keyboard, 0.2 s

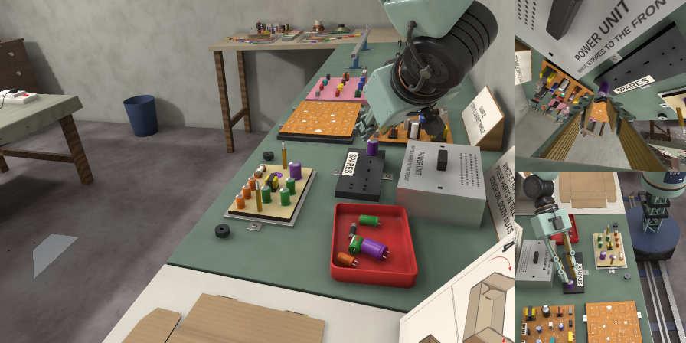R 230 330 763, -3 65 76, -96 20 -21, 33. Camera 417, -4 48 88, 100 9 0

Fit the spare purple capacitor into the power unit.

> w2 k5 q12 l7
